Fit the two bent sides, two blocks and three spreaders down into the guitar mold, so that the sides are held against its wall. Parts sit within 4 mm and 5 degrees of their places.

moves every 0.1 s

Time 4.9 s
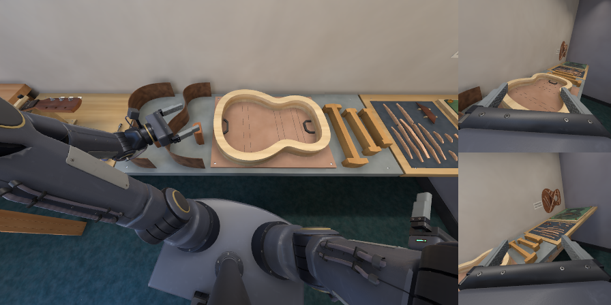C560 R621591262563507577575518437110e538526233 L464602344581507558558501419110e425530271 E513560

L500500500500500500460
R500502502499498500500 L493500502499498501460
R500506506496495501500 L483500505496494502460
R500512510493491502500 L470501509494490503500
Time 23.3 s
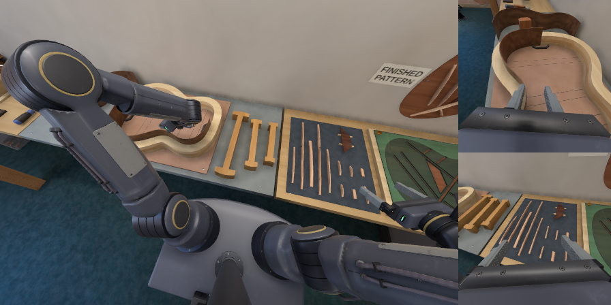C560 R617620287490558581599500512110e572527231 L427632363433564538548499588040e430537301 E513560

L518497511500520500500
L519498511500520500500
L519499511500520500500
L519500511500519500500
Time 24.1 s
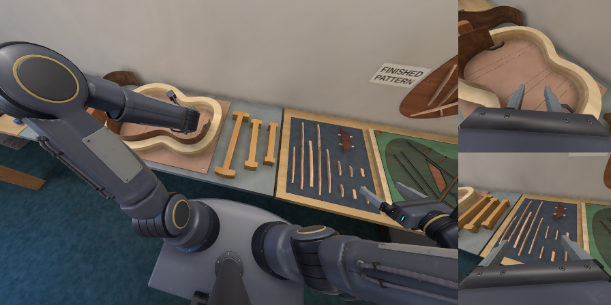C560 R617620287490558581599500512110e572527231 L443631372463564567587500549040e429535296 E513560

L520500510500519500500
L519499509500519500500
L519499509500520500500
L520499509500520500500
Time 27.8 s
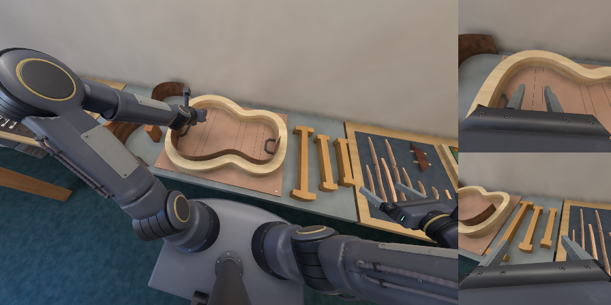C560 R617620287490557581599500512110e576527230 L464636382516565575598500479040e426539297 E513560

B506577499
B506574500
B505572500
B505569500
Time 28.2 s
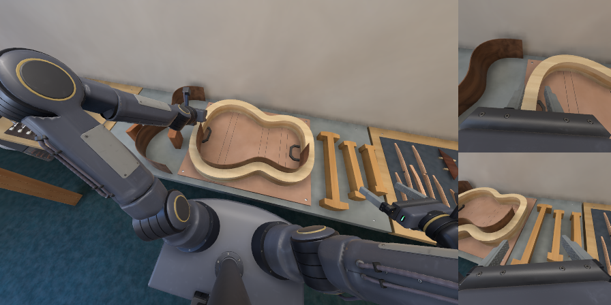C560 R617620287490558581599500512110e575527230 L464636382516565575598500479040e426539297 E513560

B505565500
B505560500
B504555499
B504549499
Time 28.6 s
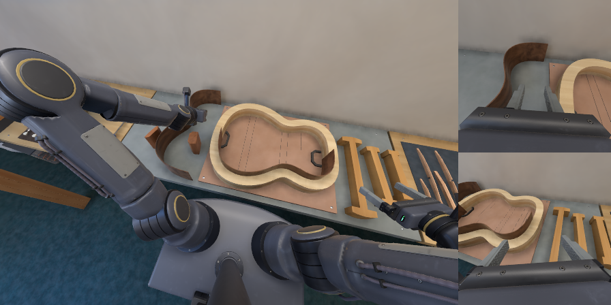C560 R617620286490558581599500512110e575527230 L464636382516565575598500479040e425539297 E513560

B503543500
B503536500
B502529500
B502524500
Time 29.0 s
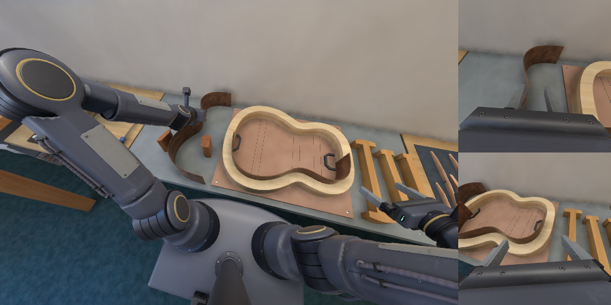C560 R617620286490558581599500512110e573527231 L464636382516565575598500479040e424539298 E513560

B501516500
B501508500
hold
hold
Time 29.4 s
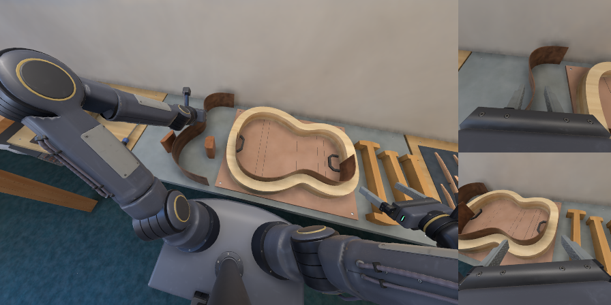C560 R617620287490558581599500512110e572527231 L464636382516565575598500479040e423539298 E513560

hold
hold
L499501500
L501508504
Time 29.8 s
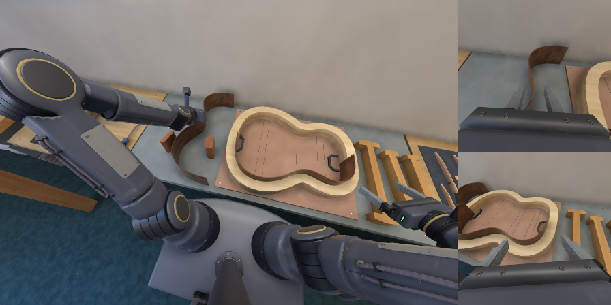C560 R617620287490558581599500512110e572527231 L464636382516565575598500479040e422539298 E513560

L502516508
L503520510
L503519510
L502516508501499500500
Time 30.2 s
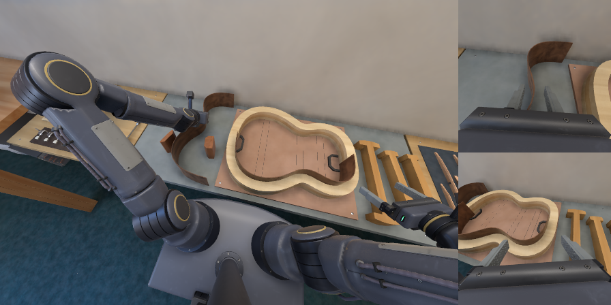C560 R617620287490558581599500512110e572527231 L465644387516565575598500479040e421545307 E513560

L501512506
L501506503
hold
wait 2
L500500499500500500460
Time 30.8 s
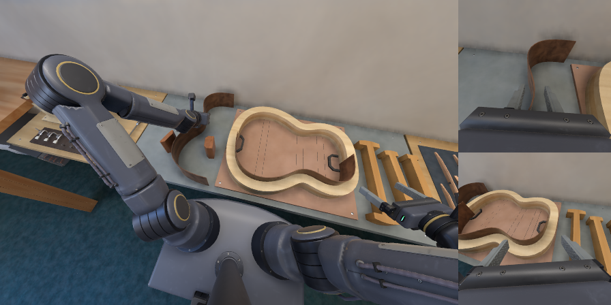C560 R617620287490558581599500512110e572527231 L466647388516564575598500480040e420548311 E513560

hold
hold
L499499499
hold
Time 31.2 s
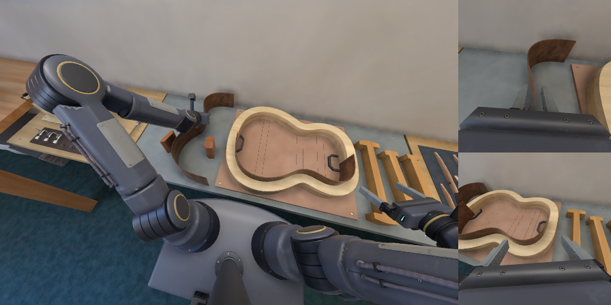C560 R617620287490558581599500512110e572527231 L466647388516564575598500480028e421548311 E513560

hold
hold
hold
L500492499
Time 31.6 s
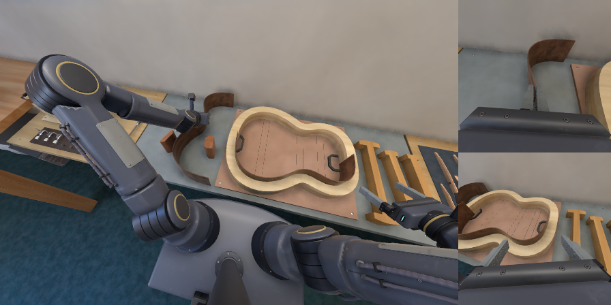C560 R617620287490558581599500512110e572527231 L466647388516564575598500479004e420548311 E513560

L500480499
L506467498500502500500
L516460496500506500500
L531460495500511500500
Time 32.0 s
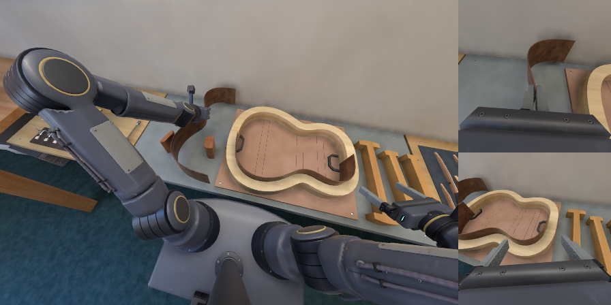C560 R617620286490558581599500512110e572527231 L467638388517564575597500478004e424541303 E513560

L546468494500515501500
L554478492500518501500
L556484492500519500500
L557487491500520500500
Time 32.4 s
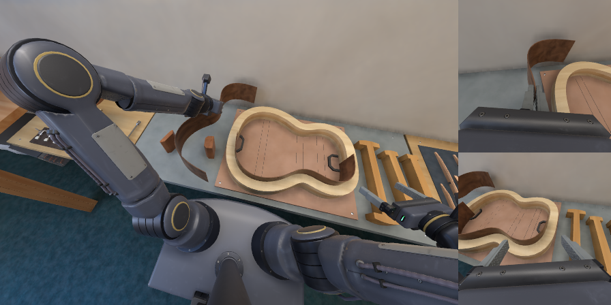C560 R617620287490558581599500512110e572527231 L486626386532565569590501457004e433536299 E513560

L557489490500520500500
L557490490500520500500
L556490490499520500500
L555490490500520501500
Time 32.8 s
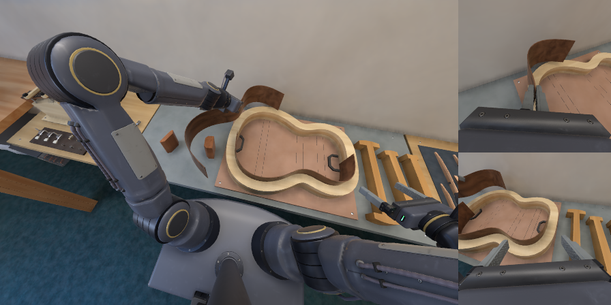C560 R617620287490558581599500512110e572527231 L512622382552565555572500431004e445534301 E513560

L556489489500520501500
L556490489500519500500e526505511
L554490489500519500500
L555490489500520500500
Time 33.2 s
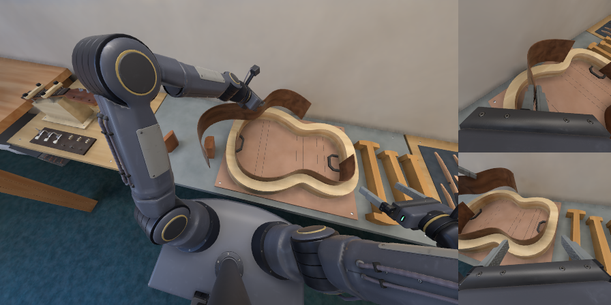C560 R617620287490558581599500512110e572527231 L536618378565566538550501413004e457536305 E513560

L554489489500520500500
L555489489500519500500
L555489489500520500500
L554490489500520500500
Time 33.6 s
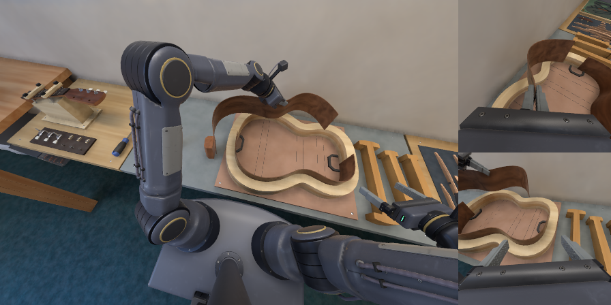C560 R617620286490558581599500512110e572527231 L559614374573566518523501403004e469541311 E513560

L552490490500519500500
L554490489500519500500
L553491489500519500500
L549493490500518500500
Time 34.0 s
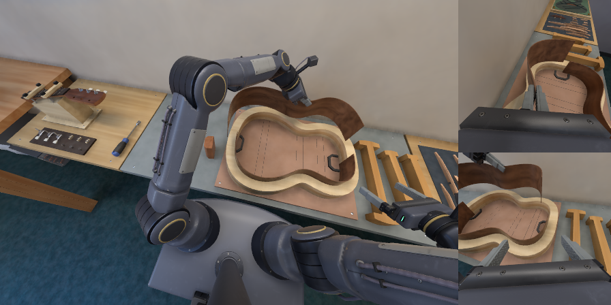C560 R617620286490558581599500512110e572527231 L581611370574567497495500400004e485552317 E513560

L540497493500515500500
L528502495500510499500
L513509497500505499500
L503510498
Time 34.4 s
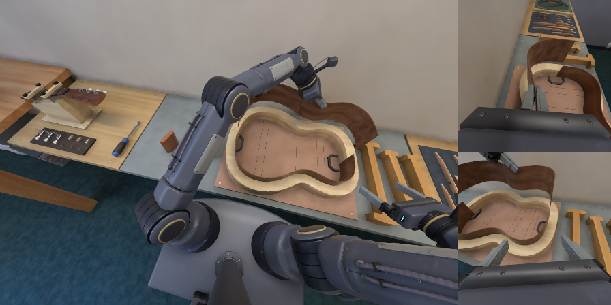C560 R617620286490558581599500512110e571527231 L593613367573567485480500402004e495564321 E513560

hold
hold
hold
L499499500
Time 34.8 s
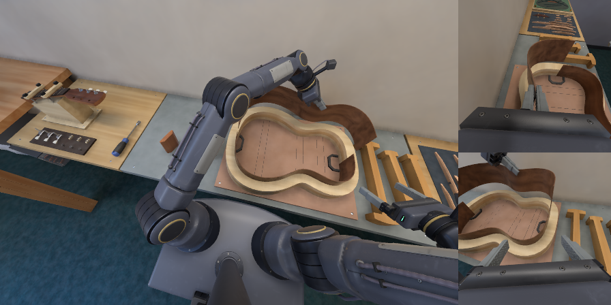C560 R617620286490557581599500512110e571527231 L594614367573567485479500402004e496565322 E513560

hold
hold
L498498500500501500500
L497499501500502500500
